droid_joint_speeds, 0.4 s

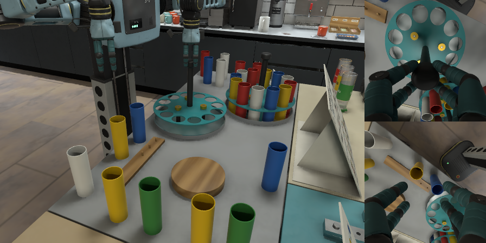R joints 70 101 -49 131 -73 103 75, 309 -370 330, 0 0 -100, -75 66 0, 54, tips 18 -35 131, 19 35 131, -19 35 131, -19 -35 131. L joints 95 13 -89 99 -85 92 -151, 395 -31 263, 0 0 -100, -55 84 0, 20, tips 19 18 130, 19 -18 130, -19 -18 130, -19 19 130. Torso joints 759. Base. Camera 969 -907 593, -50 71 -50, 82 58 0

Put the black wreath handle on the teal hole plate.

[0.00, 0.00, 0.00, 0.00, 0.00, 0.00, 0.00, 0.52, 0.000, 0.000, 0.000, 0.000, 0.000, 0.000, 0.000, 0.000, 0.000, 0.000, 0.000, 0.000, 0.00, 0.00, 0.00, 0.00, 0.00, 0.00, 0.00, 0.69, 0.003, 0.056, 0.014, -0.003, -0.080, 0.027, -0.003, -0.082, 0.029, -0.003, 0.082, 0.029, 0.000, 0.000, 0.000, 0.000]
